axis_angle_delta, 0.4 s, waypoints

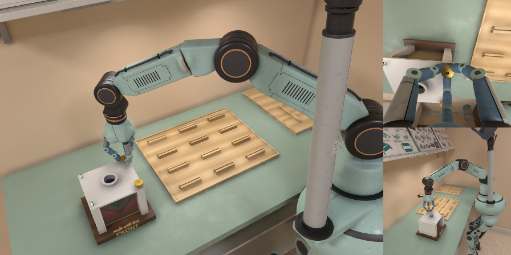R 394 519 158, 0 2 -100, -44 -90 -2, 20, tips 0 -18 146, 16 8 147, -16 9 146. Base. Camera -383 685 876, 69 -37 -62, -49 -87 -4

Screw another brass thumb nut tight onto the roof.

position: 0.0 0.0 0.1; rotation: -0.02 0.00 1.00 2.0; gripper: 2.1; thumb: 0.0 -0.2 0.0; index: 0.2 0.1 0.0; middle: -0.2 0.0 0.0
base: 0.0 0.0 0.0
